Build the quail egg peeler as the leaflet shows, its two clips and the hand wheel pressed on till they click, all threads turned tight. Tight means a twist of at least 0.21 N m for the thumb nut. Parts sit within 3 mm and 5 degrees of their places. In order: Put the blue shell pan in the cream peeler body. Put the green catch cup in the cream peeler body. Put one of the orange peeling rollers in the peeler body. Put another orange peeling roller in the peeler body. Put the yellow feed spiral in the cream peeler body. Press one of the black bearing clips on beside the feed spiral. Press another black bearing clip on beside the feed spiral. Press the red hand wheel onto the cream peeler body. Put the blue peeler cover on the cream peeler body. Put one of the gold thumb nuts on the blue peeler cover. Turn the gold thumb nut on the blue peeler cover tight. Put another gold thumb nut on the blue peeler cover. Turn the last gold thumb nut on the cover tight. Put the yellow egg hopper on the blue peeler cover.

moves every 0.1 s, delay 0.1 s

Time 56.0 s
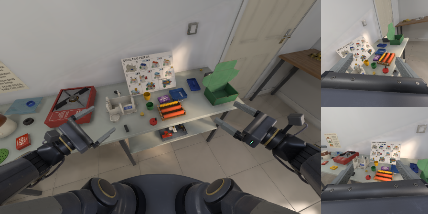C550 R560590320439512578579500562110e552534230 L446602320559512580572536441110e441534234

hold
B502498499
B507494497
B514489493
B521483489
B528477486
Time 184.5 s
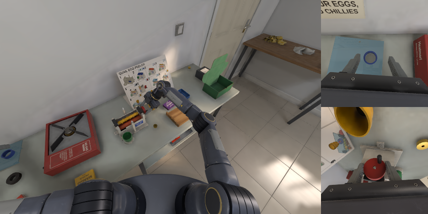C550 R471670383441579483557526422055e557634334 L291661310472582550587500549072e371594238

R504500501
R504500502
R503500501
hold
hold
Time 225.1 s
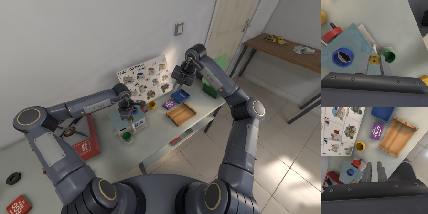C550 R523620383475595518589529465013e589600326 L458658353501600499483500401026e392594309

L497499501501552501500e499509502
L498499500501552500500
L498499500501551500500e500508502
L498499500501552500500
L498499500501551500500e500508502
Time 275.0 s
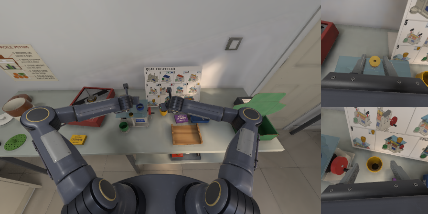C550 R508663387478577560594500534081e595614325 L454658398498569572600500502042e394596311

L500500498483500500500
L500500498483500499500
L501500498482500499500
L501501497482500500500
L501500497482500500500
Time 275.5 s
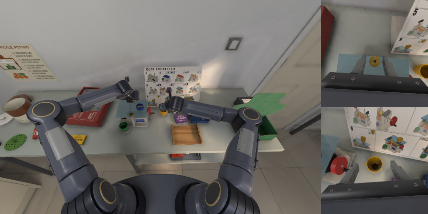C550 R508663387478577560594501534081e595614325 L454658398499589546600500502042e401593316

L500499497482500499500
L500499497483500499500
L500499497483500500500
L501499497484500500500
L501499497486500500500
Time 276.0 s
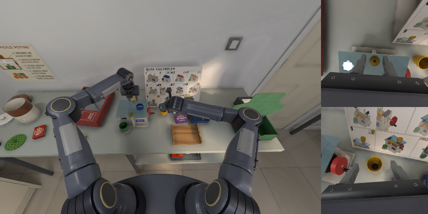C550 R508663387478577560594500534081e595614325 L454658397500599514600500502042e411596323

L500499497491500500500
hold
hold
hold
L500499500500478500493
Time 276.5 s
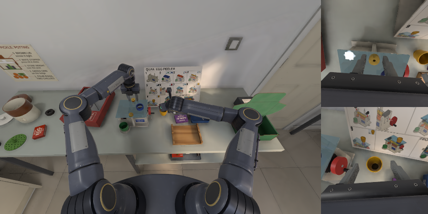C550 R508663387478577560594501534081e595614324 L454658396500600500600500502042e417598327

L500499500500456500500
L500499499500448501500e502500500
L500499498500448501500
L500499499500449500500
L500499499500448500465
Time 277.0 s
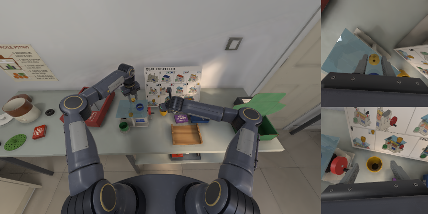C550 R508663387478577560594501534081e595614324 L454658396500600500574500567035e417597327

L501499499500448500500
L502499500501452500500
L501499500501469500500
hold
hold
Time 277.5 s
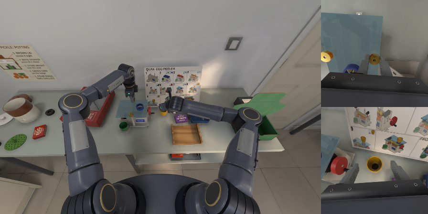C550 R508663387478577560594501534081e595614325 L454658396500600500499500600025e418594327

L501499500500500500500
hold
hold
L501501500
L500502500500505500500
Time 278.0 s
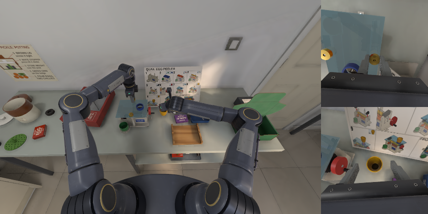C550 R508663387478577560594501534081e595614325 L454658396500600500497500600025e418594327

L500502500500524500500
L500503500500544500500
L500503500500554500500
L501503500500555499500
L500503500500556499500e498511502
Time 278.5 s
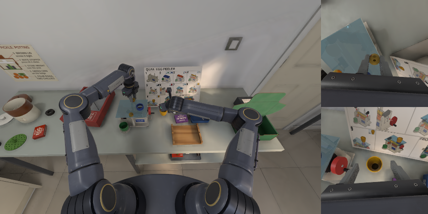C550 R508663388478577560594501534081e595614325 L454658396500600500558500582025e418596327

L500503500500557500500
L500503500500556500500
L500503500500556499500
L500503500501556499500
L500503500501557500500
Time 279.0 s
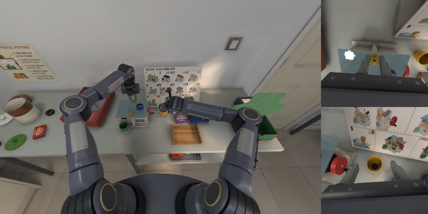C550 R508663388478577560594501534081e595614325 L454658396500600500600500492025e417598328

L500503500500556500500
L500503500500556499500
L500502500500555499500
L500502500500557499500
L500502500500557499500e499508500
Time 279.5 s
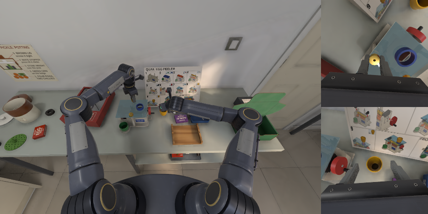C550 R508663387478577560594501534081e595614325 L454658396500600500544500410025e417600328

L500502500500557499500
L500502500500556499500
L500502500500556499500
L500502500500556499500
L500502500500556499500
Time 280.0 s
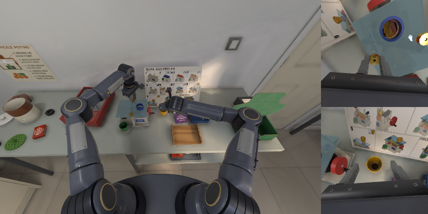C550 R508663388478577560594501534081e595614325 L454658396500600500444500417025e416602328

L500502500500556500500
L500502500500556500510
L500502500500555499500e501508502
L500502500500552500500
L500502500501533500500
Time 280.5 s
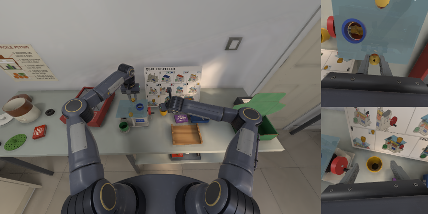C550 R508663387478577560594501534081e595614325 L454658396500600499400500505025e416603328

hold
L500500499500502500500
L500499499500501500500
hold
hold
hold
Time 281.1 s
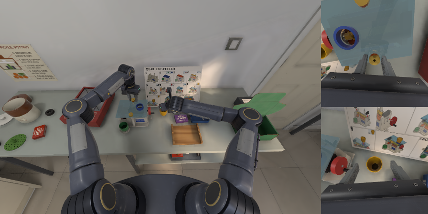C550 R508663387478577560594501534081e595614324 L454659396500600500403500525035e416604328

L500499499500478500500
L500499499500455500500
L500499499500447500500
L501499498500446500500
L501498498500446500500
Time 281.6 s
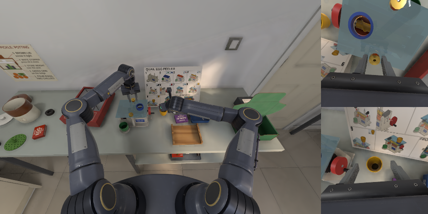C550 R508663387478577560594501534081e595614324 L454659396500600500407500463035e416603328

L500498499500447500500e501500500
L500499499500446500500
L500500499500447500500
L501499499500446500500
L501499499500447500500
